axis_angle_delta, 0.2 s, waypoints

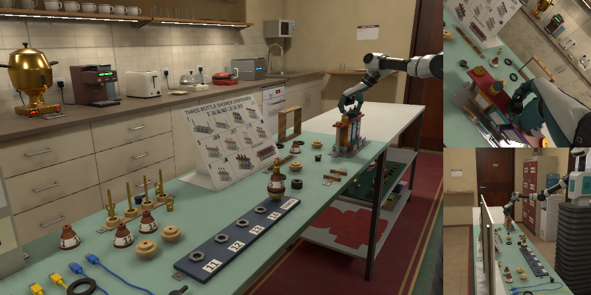R 569 -512 163, 0 1 -100, 96 27 0, 29, tips 14 25 124, 24 69 126, 5 69 125, -10 40 60, -21 40 54. Base. Camera 118 958 459, 60 -74 -29, -78 -62 -3

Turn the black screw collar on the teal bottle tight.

position: 0.0 0.0 0.0; rotation: -0.04 -0.02 -1.00 10.5; gripper: 1.3; thumb: 0.5 3.4 -1.4; index: -0.3 -2.0 -0.7; middle: 0.0 -1.8 -0.7; ring: 0.0 0.0 -0.1; little: 0.0 0.1 -0.2
base: 0.0 0.0 0.0
